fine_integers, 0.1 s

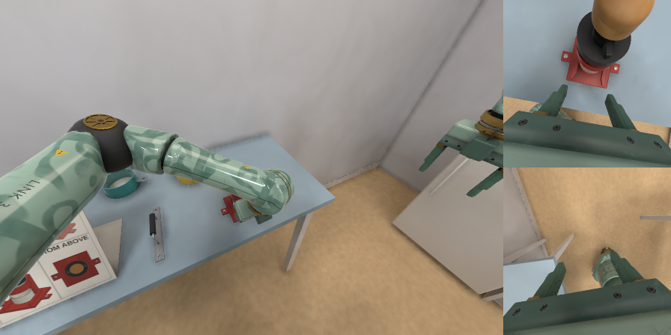R 488 -435 222, 0 1 -100, -83 -56 -1, 82. L 472 26 64, 37 21 -91, 50 -87 0, 70. Base. Head 4 41. Camera 171 5 508, 75 5 -66, 6 -100 0
48789,-43494,22174,-27679,14719,0,8245,47159,2637,6367,-28659,-7612,-6333,7044,0,0,0,642,7236

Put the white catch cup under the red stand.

48789,-43461,22195,-27679,14719,-7,8245,46922,2499,10817,-28641,-7614,-6284,7044,1,-24,-2,636,7234
